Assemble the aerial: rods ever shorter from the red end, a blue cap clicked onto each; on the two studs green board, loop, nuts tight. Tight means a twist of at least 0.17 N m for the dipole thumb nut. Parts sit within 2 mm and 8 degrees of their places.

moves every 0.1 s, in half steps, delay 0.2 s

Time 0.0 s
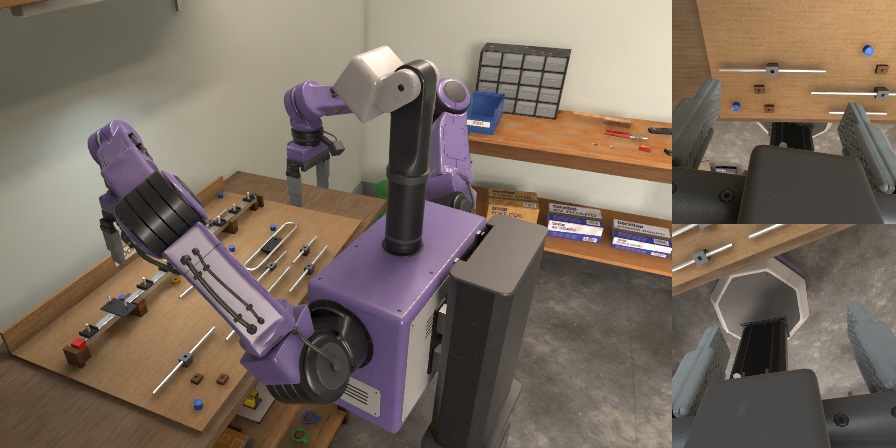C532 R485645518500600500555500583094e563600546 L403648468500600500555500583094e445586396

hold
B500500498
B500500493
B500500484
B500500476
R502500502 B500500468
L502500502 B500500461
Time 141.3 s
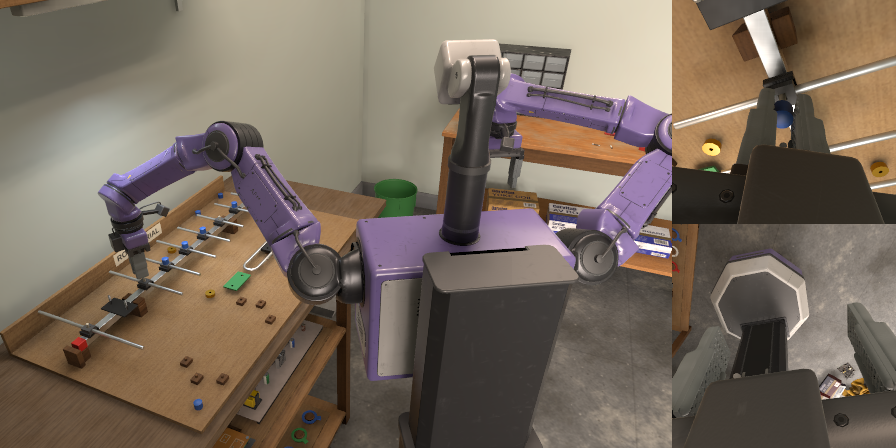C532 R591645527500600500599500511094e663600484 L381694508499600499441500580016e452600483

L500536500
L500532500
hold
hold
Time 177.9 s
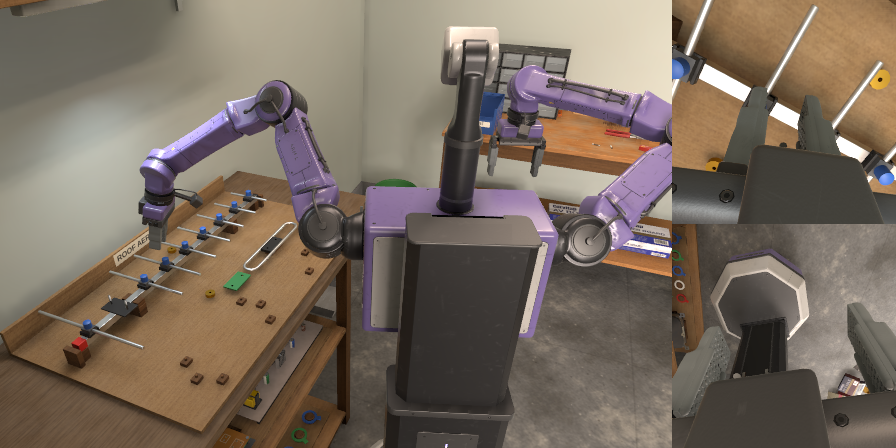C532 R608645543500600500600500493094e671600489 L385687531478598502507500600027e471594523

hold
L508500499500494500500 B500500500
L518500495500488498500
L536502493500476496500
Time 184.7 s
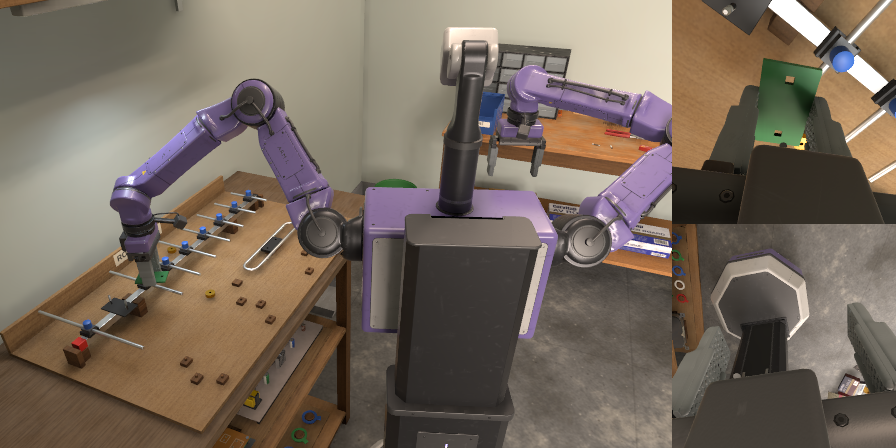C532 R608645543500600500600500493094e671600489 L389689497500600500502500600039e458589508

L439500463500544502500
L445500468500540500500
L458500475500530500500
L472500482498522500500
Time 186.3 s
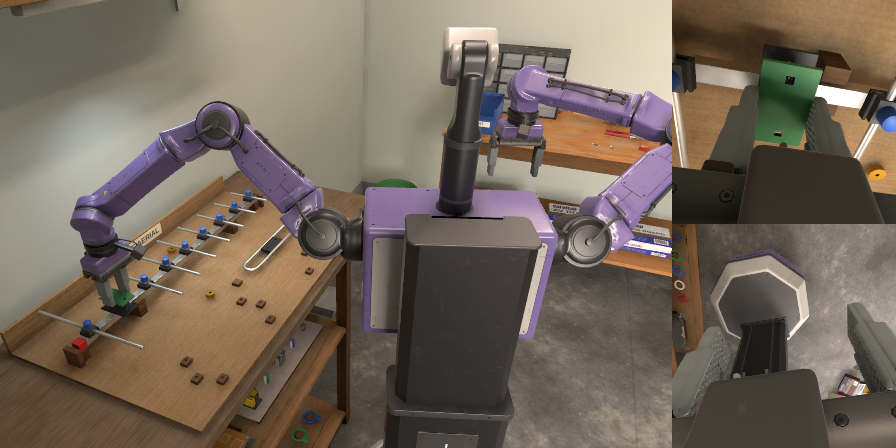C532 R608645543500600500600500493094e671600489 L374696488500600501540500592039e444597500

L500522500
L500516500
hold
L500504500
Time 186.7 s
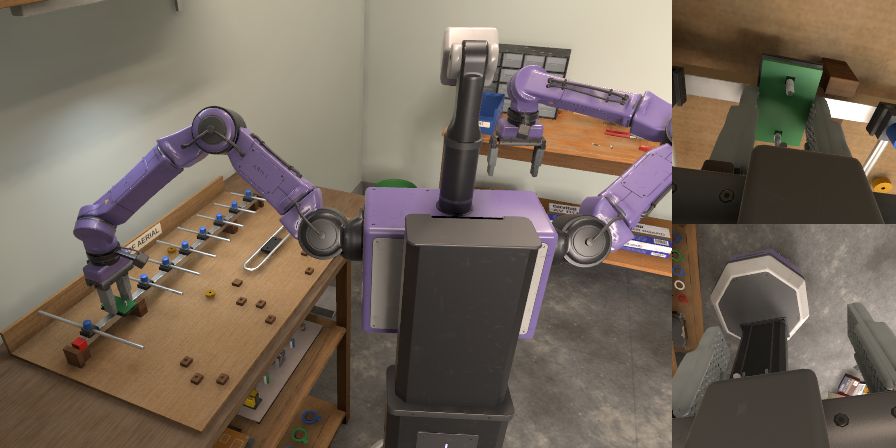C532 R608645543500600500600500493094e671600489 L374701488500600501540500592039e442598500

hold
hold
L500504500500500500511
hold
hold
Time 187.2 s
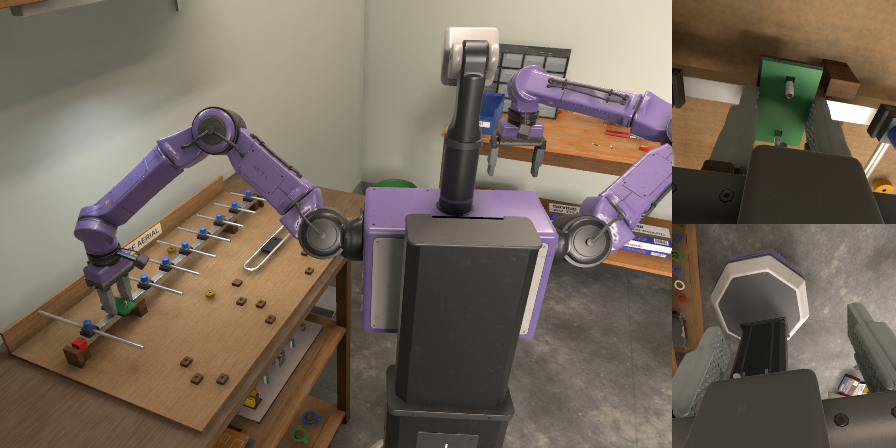C532 R608645543500600500600500493094e671600489 L374701488499600500540500592039e442599500

hold
L500496500
L502482502
L509464507500504500500
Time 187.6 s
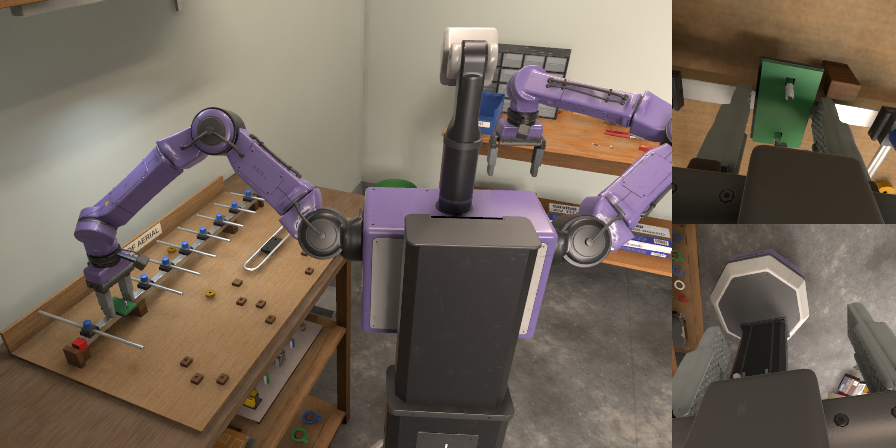C532 R608645543500600500600500493094e671600489 L373701488499600500540500592050e442599500

L526446526500514500500
L548436546500526500512
L567444565500538500500
L578460576500544500500e572454526
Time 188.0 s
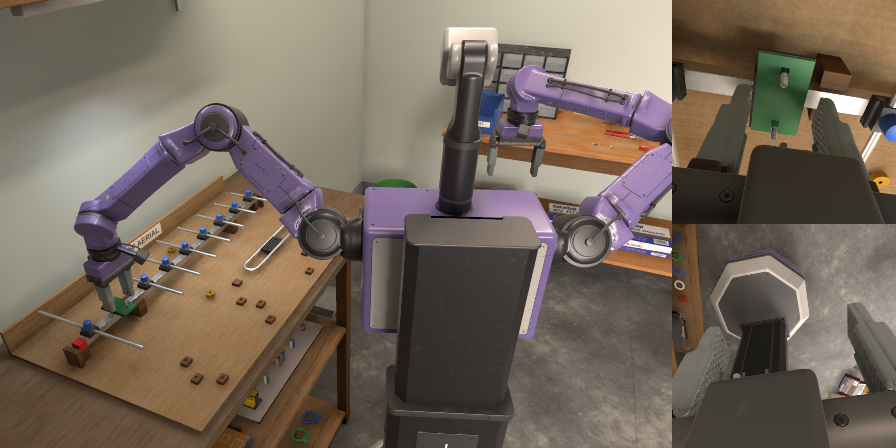C532 R608645543500600500600500493094e671600489 L376695490499600500544500590050e447593501

L581480580500546498500e570462526
L583492582500546498500
L583500582500546498500
L583500582500546498500
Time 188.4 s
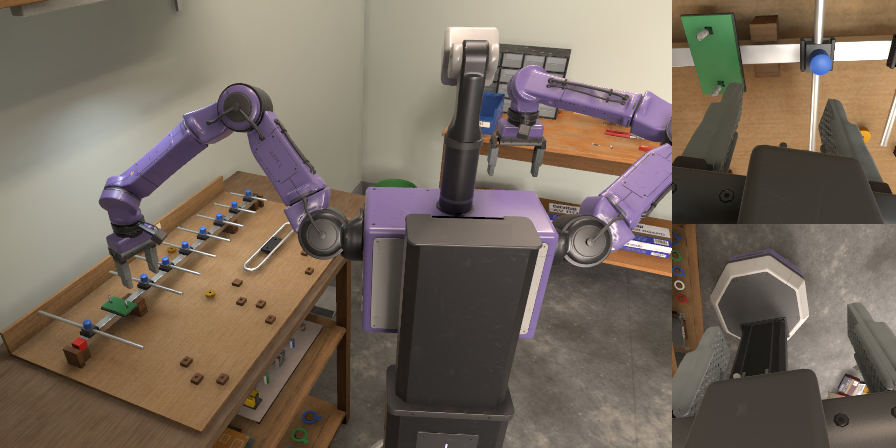C532 R608645543500600500600500493094e671600489 L388689502499600501565500576062e460586505

L583500580500548498500
L583498582500548500500
L583500582500548500500
L583500582500546500500
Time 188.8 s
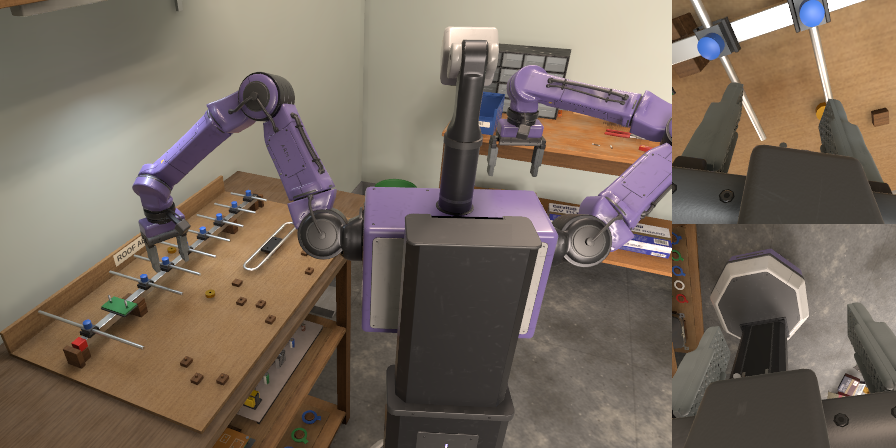C532 R608645543500600500600500493094e671600489 L402689516500600500583500556062e470582507

L583500580500546498500e553490512
L583500580500546498500
L581498582500546498500
L583500582502546500500
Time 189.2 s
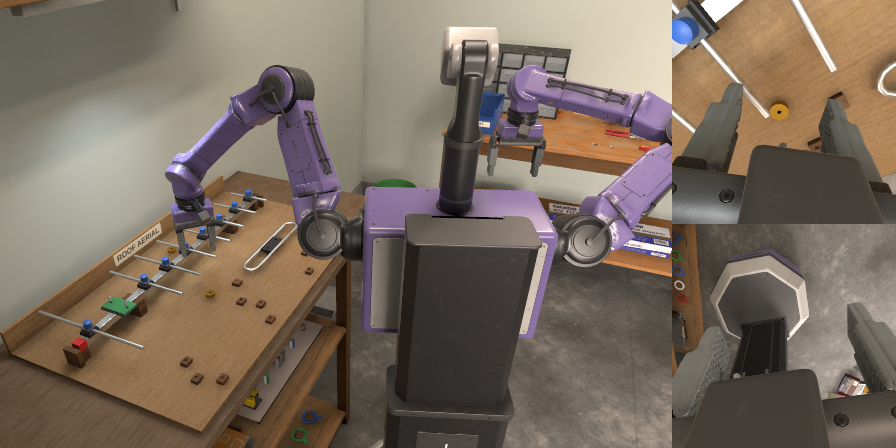C532 R608645543500600500600500493094e671600489 L416689530499600500595501531062e479580509

L581500582502546500500
L583500580502546500500
L581500580500546498500
L583504582500546498500e533506515
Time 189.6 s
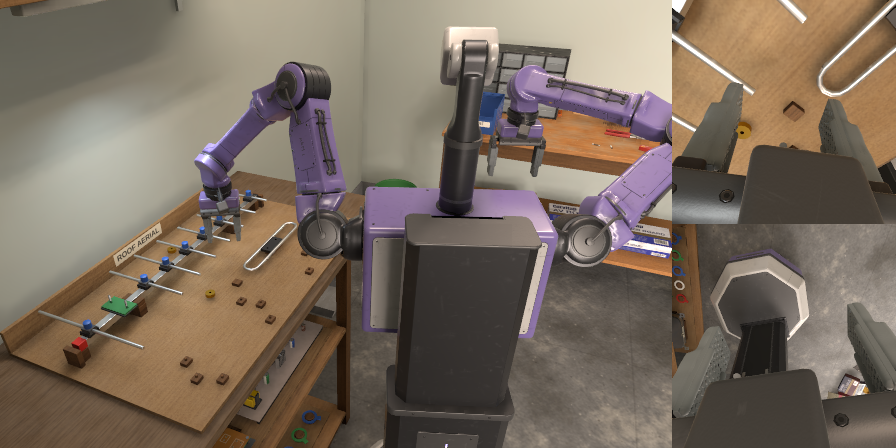C532 R608645543500600500600500493094e671600489 L430689544499600500600501504062e486580510

L581514582500546498500e530512524
L581528580500546500500
L570548569500540500500
L556564554502532500500
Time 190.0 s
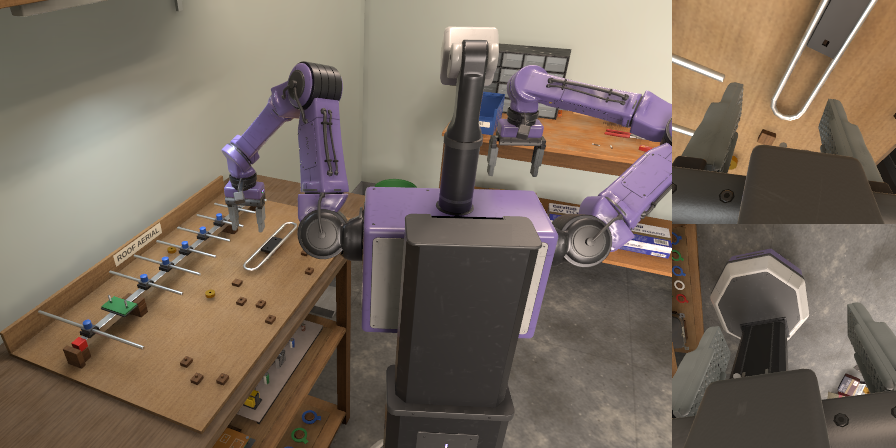C532 R608645543500600500600500493094e671600489 L444690557500600500597500477062e492581514

L535562533502520498500
L517550517
L504528506
hold
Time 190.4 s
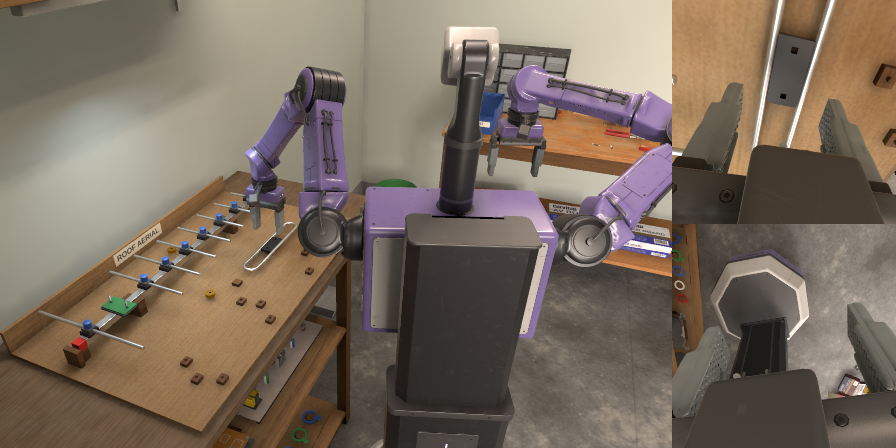C532 R608645544500600500600500493094e671600489 L453700566500600500592500460062e491586520

hold
hold
hold
L498512500
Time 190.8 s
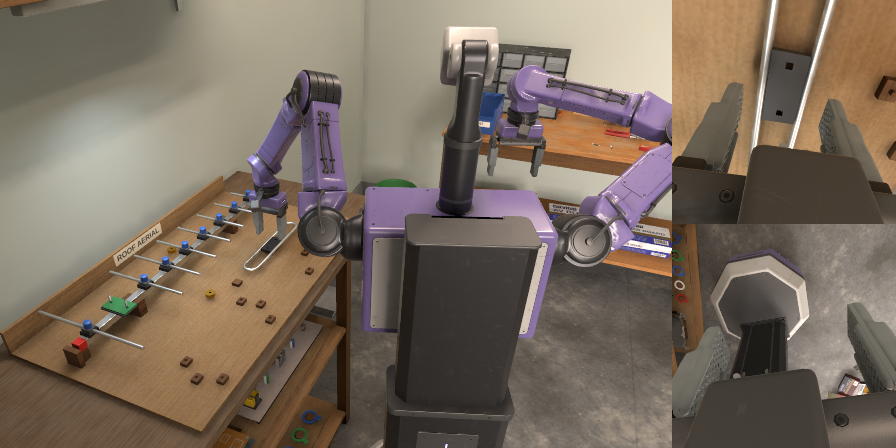C532 R608645543500600500600500493094e671600489 L453702566500600500592500460062e490587521

L498526498
L500540498
L500546498500500502500
L500540498
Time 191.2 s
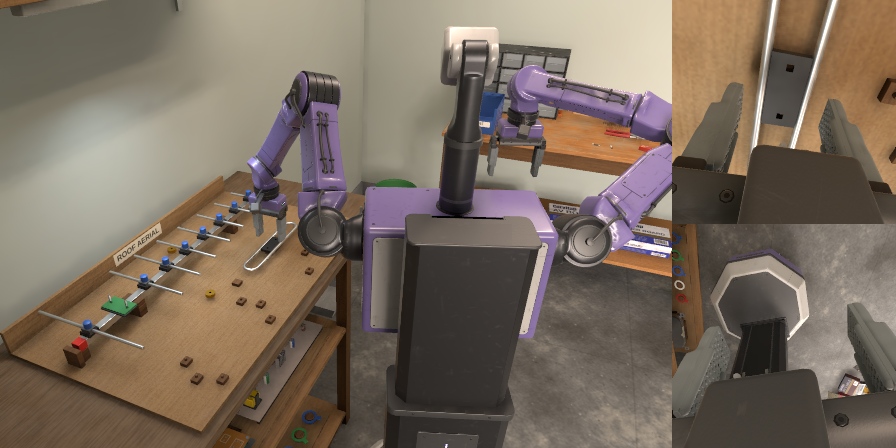C532 R608645543500600500600500493094e671600489 L453705566500600500592500460062e489588523

L500528498
L500514498500500500500
hold
L500500500
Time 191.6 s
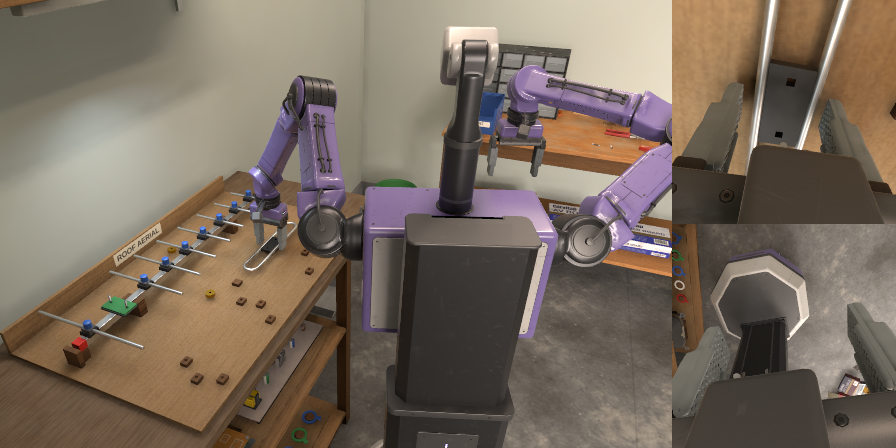C532 R608645543500600500600500493094e671600489 L453711566500600500592500460062e488591525

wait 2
L500500500500500500460
L500500500500500500460
L500500500500500500460
L500500500500500500490
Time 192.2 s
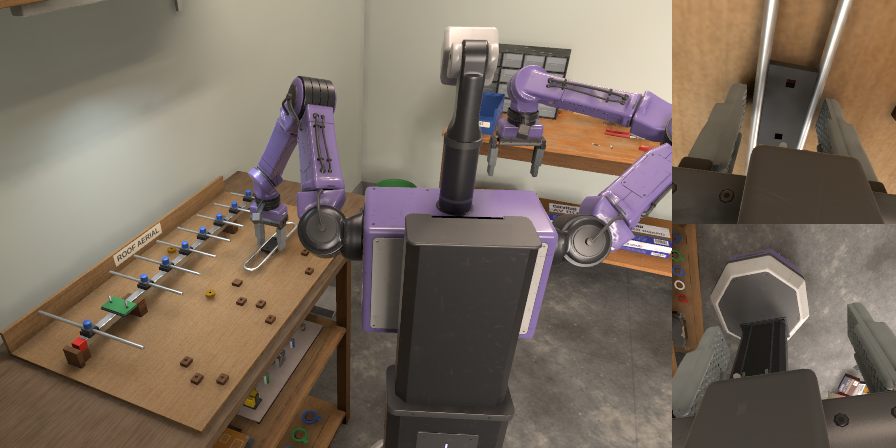C532 R608645543500600500600500493094e671600489 L453711566500600500592500460047e487591525

L500494500500500500490
L500484500500500500490
L498458498
L493428493500496500500e525466466
L480406478500488500500
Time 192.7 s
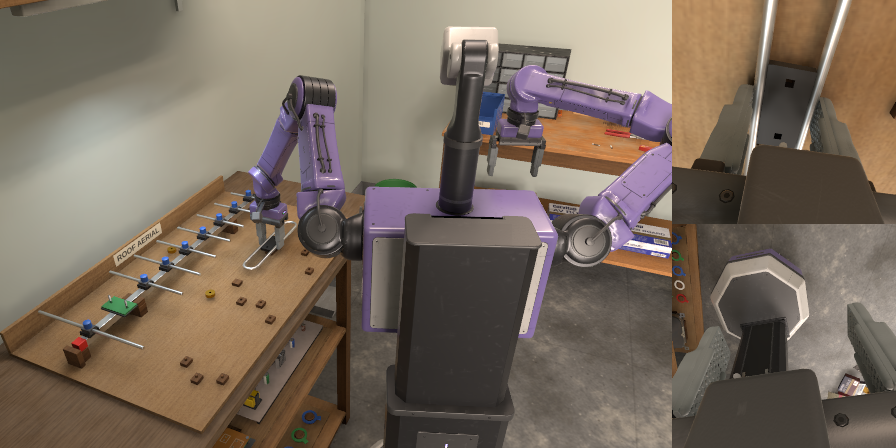C532 R608645544500600500600500493094e671600489 L453709566500600500592500460046e488590524

L461400459500476500500
L441414441498466500500
L426438426498458500500
L417464418498454498500
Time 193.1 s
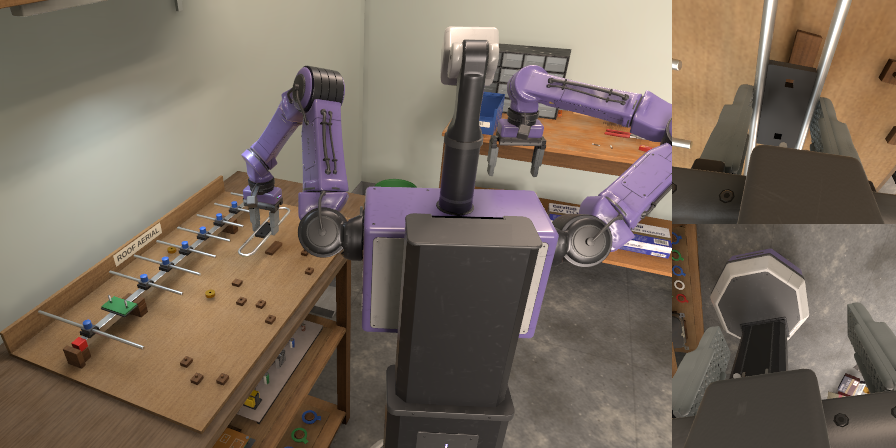C532 R608645543500600500600500493094e671600489 L448693560499600501595501470046e491582515

L415484417500452500500
L415494417500452500500e469498488
L415500415498452500500
L415500415498452500500
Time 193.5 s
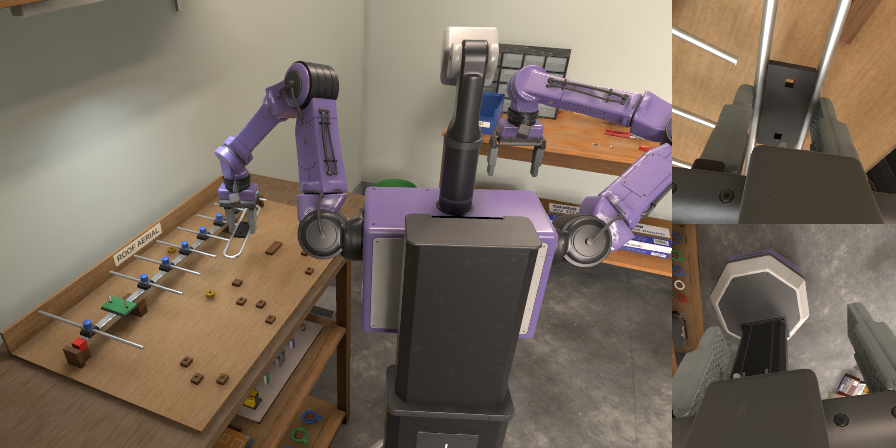C532 R608645543500600500600500493094e671600489 L434688547500600501600500497046e487579510

L415500417498452500500
L415500417500452502500
L415500417500452502500
L415500415500452502500
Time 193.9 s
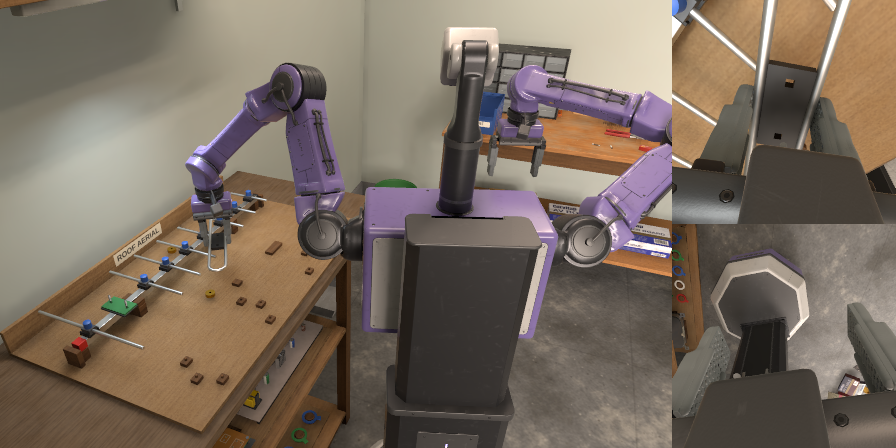C532 R608645543500600500600500493094e671600489 L419688533501600500597499525046e479580509

L415500417500452500500
L413500417498452500500e446518498
L415500417498452500500e444522498
L415500415498452502500e443524495
